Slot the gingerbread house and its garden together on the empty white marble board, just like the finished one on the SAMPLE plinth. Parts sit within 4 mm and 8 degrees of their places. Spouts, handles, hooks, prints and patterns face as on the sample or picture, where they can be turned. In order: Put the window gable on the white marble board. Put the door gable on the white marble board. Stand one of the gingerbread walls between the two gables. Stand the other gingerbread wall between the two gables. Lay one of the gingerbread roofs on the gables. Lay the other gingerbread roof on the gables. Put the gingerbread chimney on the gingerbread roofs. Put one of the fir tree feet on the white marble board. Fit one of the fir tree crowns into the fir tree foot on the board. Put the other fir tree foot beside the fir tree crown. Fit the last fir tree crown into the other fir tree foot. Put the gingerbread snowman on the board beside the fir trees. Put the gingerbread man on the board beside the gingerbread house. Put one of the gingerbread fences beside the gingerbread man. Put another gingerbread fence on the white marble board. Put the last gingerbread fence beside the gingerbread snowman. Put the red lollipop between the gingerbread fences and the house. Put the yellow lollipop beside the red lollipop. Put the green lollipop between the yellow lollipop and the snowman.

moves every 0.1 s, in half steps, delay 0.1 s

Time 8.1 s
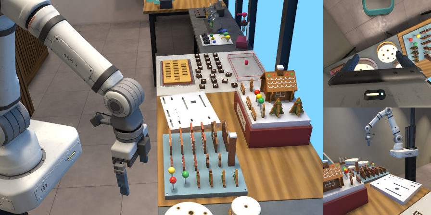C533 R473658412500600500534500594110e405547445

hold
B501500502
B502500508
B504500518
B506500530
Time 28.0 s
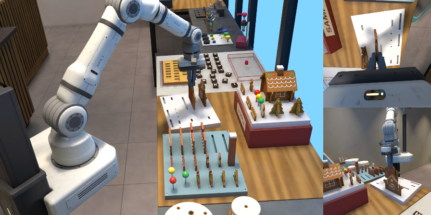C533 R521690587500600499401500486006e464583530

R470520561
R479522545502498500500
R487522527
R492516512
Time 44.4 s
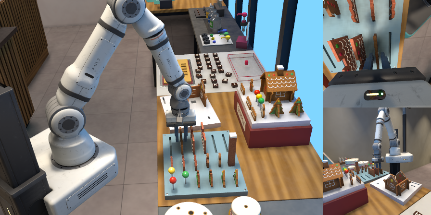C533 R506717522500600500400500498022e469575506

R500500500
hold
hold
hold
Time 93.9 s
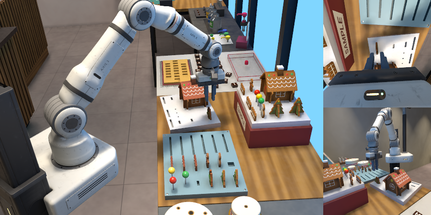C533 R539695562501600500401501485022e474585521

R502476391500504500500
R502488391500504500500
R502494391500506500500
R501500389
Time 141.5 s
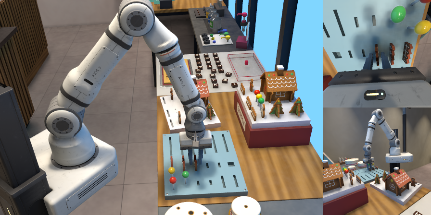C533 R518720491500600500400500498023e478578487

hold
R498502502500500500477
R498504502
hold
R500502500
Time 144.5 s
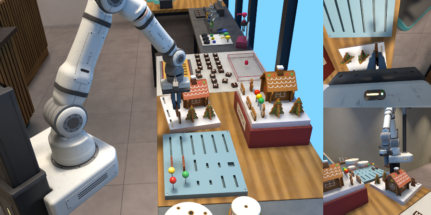C533 R503697554500600499400500491007e455570516

R472506608500496500500
R472508608
R474514608502496500500
R474520608502496500500
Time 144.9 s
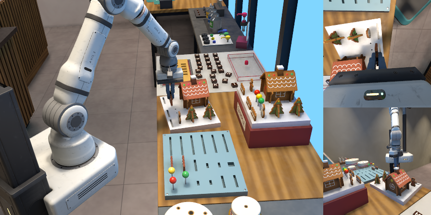C533 R496699580500600499401500488007e453577531

R475526605502496502500
R477532597502496502500
R478540582
R484544561500498500500
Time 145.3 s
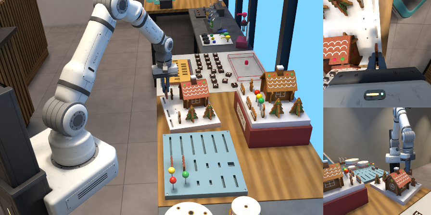C533 R492704599500600500401500485007e453584541

R490544539
R496536521
R499526506
R500512500
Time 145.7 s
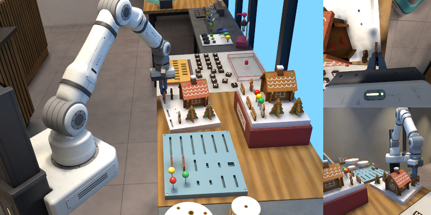C533 R490713608500600499401500484007e454593549

hold
hold
R500500500
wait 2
R500502500
R500508500
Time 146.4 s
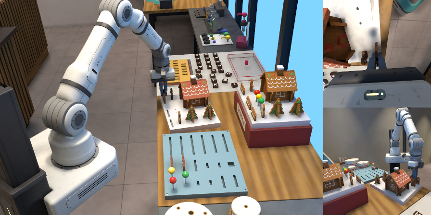C533 R490714608500600500401500484007e454594550

R500512500
R500514500
R500514500
R500516500
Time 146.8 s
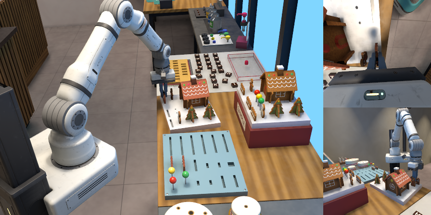C533 R490717609500600500401500484007e455595551

R500514500
R500510498
hold
R500502500
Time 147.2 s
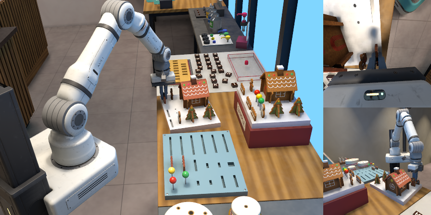C533 R490719609500600500401500484007e455596552

hold
hold
R500500500500500500510
hold
hold
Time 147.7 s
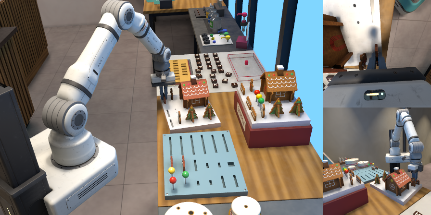C533 R490720608500600500401500484007e456597552

hold
hold
hold
hold
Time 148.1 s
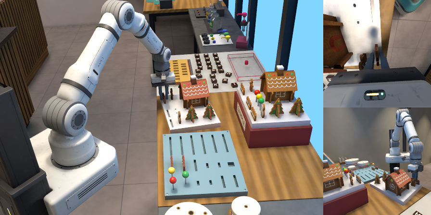C533 R490720609500600500401500484017e456597552

hold
hold
hold
R500462500
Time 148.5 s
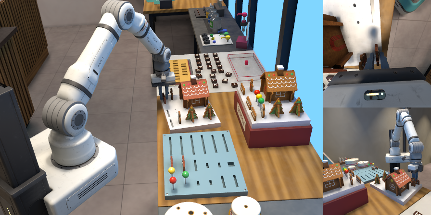C533 R490720609500600500401500484017e456597552

R499428496
R502416479
R507432456500500500506
R513450426500502500500
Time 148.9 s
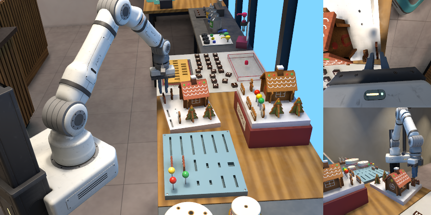C533 R490708607500600500401500484017e453590547

R514462401500504500500
R515472386500504500500
R517478386500504500500
R519482386
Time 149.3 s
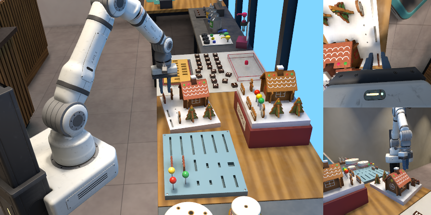C533 R493700588500600500401500486023e452578534

R517484386498504500500
R516488384498504500500
R516490384498504500500
R518492384500504498500
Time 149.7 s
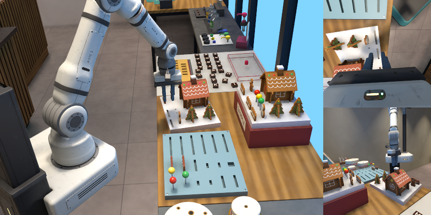C533 R496697564500600500401500489023e452570520

R518494384500504498500
R518496384498504500500
R518500384498504500500
R518504384498504500500
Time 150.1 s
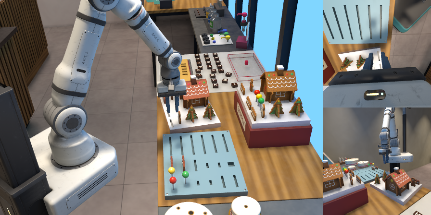C533 R500696540500600501400500492023e451565507

R516506384498504500500
R517510386498504500500
R519516386500504498500
R517528388500504498500
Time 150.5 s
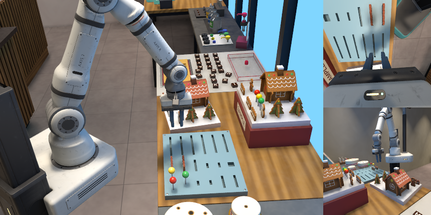C533 R503697516500600500400500495023e452564497

R517540394498504500500
R515558415498504500500
R512572440
R506574470
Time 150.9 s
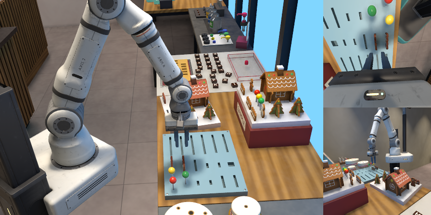C533 R506705495500600501400500498023e460566488

R502566491
R500548500
R500532500
R500516500
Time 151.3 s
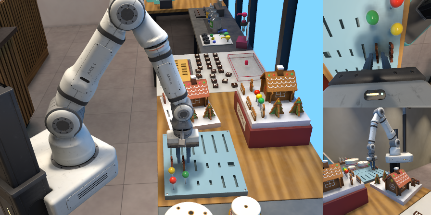C533 R507718491500600500400500498023e472574488

hold
hold
hold
R502500500500500500477
hold
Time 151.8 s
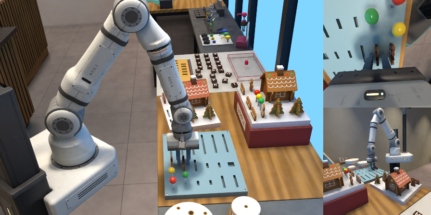C533 R507720491500600500400500498023e474575488

R500502502
R500502502
R500502500
hold
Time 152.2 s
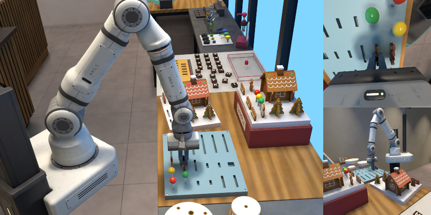C533 R507721491500600500400500498007e475576488

hold
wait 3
R500472500
R500450500
R500456500
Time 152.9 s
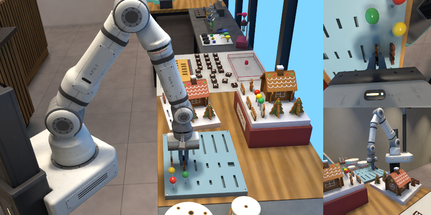C533 R507719491500600500400500498007e473574488

hold
hold
hold
R498482519
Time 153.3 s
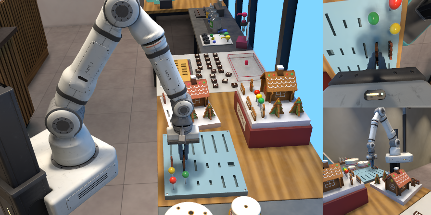C533 R507714491500600500400500498007e468571487

R495468542500498500500
R489466572
R485476593500496500500
R485484605500494500500
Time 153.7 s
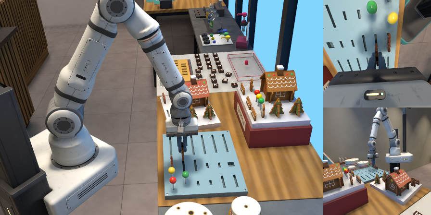C533 R506708502500600500400500497007e462568494

R484488610500494500500
R482492610502494502500
R485496612502494502500
R485498612502494500500
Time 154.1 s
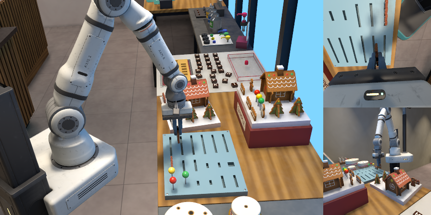C533 R503706522500600499400500493007e459568503

R485500612502494500500
R482504610
R484506608500496502500
R484508608500494500500
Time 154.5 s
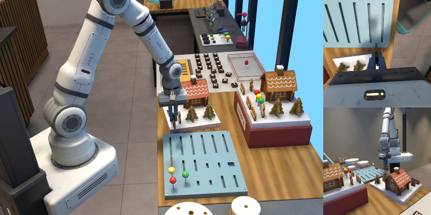C533 R499706545500600500401500489007e458571514

R484510608502494500500
R485514601502494500500
R486518591
R489522572
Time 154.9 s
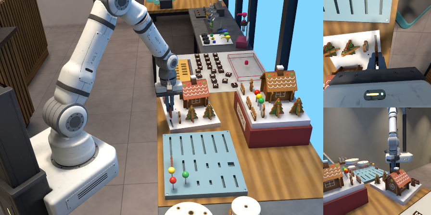C533 R496708567500600500401500485007e457576527

R491522555500498502500
R494520532
R499518515
R499512504
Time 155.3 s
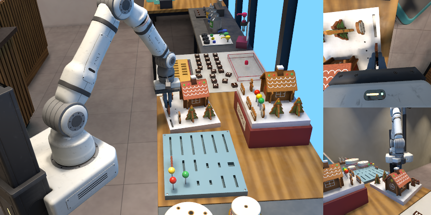C533 R494713579500600499401500484007e457582535

hold
R500500500
hold
hold
hold
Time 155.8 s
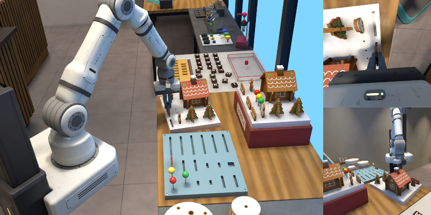C533 R494714580500600500401500484007e458583536

R500502498
R500506498
R500510500
R500512500
R500514500
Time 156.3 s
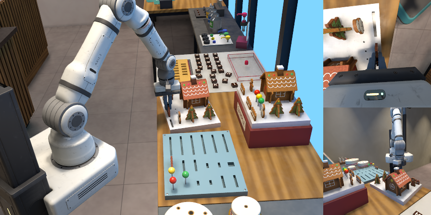C533 R494716579500600500401500484007e459584536

R500516500
R500516500
R500514500
hold
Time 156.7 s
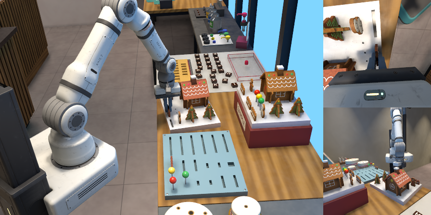C533 R494719579500600500401500484007e460585538

hold
hold
R500500500500500498510
hold
R500500500500500500500
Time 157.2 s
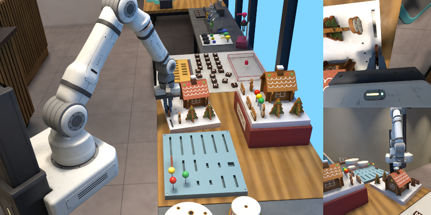C533 R494720579500600500401500484007e460586538

hold
hold
hold
hold
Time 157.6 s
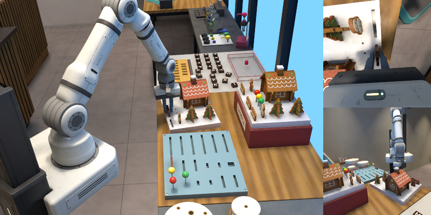C533 R494720579500600500401500484017e460586538

hold
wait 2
R500464498
R499430496
R500408480
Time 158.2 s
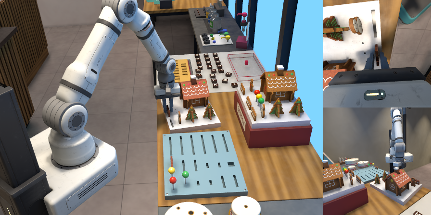C533 R494718579500600500401500484017e459585537

R502412459500502500506
R504428432500504500500
R501446408500506500500
R501464396500506500500
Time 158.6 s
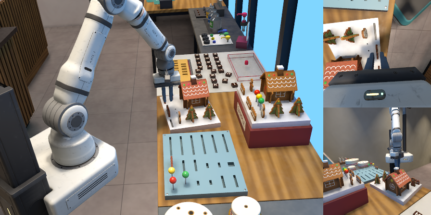C533 R495700571500600500401500485020e452573525

R502476391500504500500
R503488389498504500500
R503494389498506500500
R503500387498506500500
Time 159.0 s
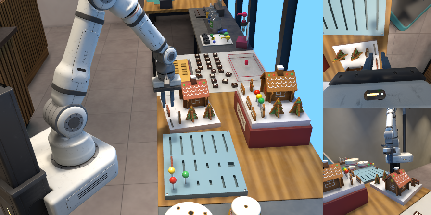C533 R495694549501600501401501489023e448565511

R503504387500506500500
R503508389
R503512389498504500500
R501520389498504500500
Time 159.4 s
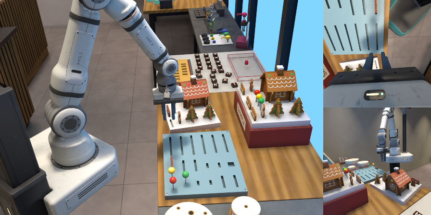C533 R495695526500600501400500493023e447562500

R504526391498506500500
R502534393498506498500
R503544399498504498500
R502560422
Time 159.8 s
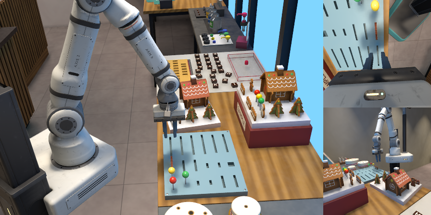C533 R496701501500600500400500497023e452563489

R501570447498502500500
R501570473
R500560492
R502544500
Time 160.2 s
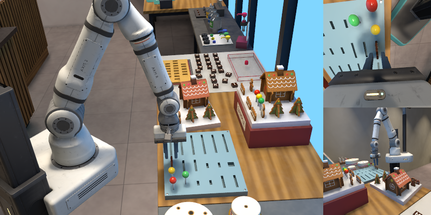C533 R496715491500600500400500498023e467570488

R502530500
R500514500
hold
R500500500
